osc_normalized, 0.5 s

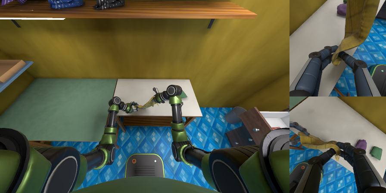R 568 -87 286, 57 19 -80, 59 -77 24, 0, tips 0 -7 146, 12 5 148, -12 5 147. L 560 73 154, 52 -54 -66, -83 -49 -26, 0, tips 0 6 146, 12 -6 148, -12 -7 148. Base. Head 0 54. Camera 107 0 948, 58 0 -81, 0 -100 0

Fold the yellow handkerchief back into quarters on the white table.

[-0.124, -0.127, -0.271, -0.046, -0.161, 0.339, 1.00, 0.000, 0.000, 0.000, 0.000, 0.000, 0.000, 0.000, 0.000, 0.000, -0.093, 0.053, -0.013, 0.369, -0.041, -0.088, 1.00, 0.000, 0.000, 0.000, 0.000, 0.000, 0.000, 0.000, 0.000, 0.000, 0.000, 0.000, 0.000, 0.000, 0.000]
